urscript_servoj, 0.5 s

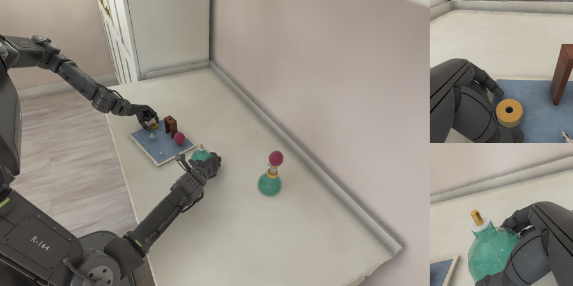R joints 20 27 -35 88 65 -26 37, 565 -51 803, 9 88 -47, 100 -9 2, 65, tips 12 2 105, 17 77 106, 3 81 105, -10 77 102, -23 77 91. L joints 41 64 -81 121 -1 -57 137, 476 219 785, 36 -46 -81, -78 -62 0, 30, tips 13 -10 104, 12 -69 105, 5 -36 62, -8 -33 55, -18 -33 50. Torso joints 690. Base. Camera 302 -633 1446, 35 66 -67, 89 -45 2
servoj([0.3572, 0.4730, -0.6167, 1.5396, 1.1257, -0.4514, 0.6537]) # right
rq_move(50) # right
set_thumb([0.012, 0.002, 0.105]) # right
set_index([0.017, 0.077, 0.106]) # right
set_middle([0.003, 0.081, 0.105]) # right
set_ring([-0.010, 0.077, 0.102]) # right
set_little([-0.023, 0.077, 0.091]) # right
servoj([0.7148, 1.1140, -1.4161, 2.1075, -0.0196, -0.9966, 2.3937]) # left
rq_move(160) # left
set_thumb([0.013, -0.010, 0.104]) # left
set_index([0.012, -0.069, 0.105]) # left
set_middle([0.005, -0.036, 0.062]) # left
set_ring([-0.008, -0.033, 0.055]) # left
set_little([-0.018, -0.033, 0.050]) # left
set_torso([0.690])
set_base([0.000, 0.000, 0.0000])

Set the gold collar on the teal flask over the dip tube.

servoj([0.3588, 0.4718, -0.6184, 1.5352, 1.1279, -0.4527, 0.6520]) # right
rq_move(99) # right
set_thumb([0.012, 0.045, 0.095]) # right
set_index([0.015, 0.051, 0.104]) # right
set_middle([0.003, 0.067, 0.104]) # right
set_ring([-0.008, 0.068, 0.102]) # right
servoj([0.7114, 1.0985, -1.4160, 2.0899, -0.0250, -0.9948, 2.3940]) # left
rq_move(183) # left
set_thumb([0.013, -0.015, 0.104]) # left
set_index([0.012, -0.064, 0.105]) # left
set_ring([-0.008, -0.034, 0.055]) # left
set_little([-0.018, -0.033, 0.049]) # left
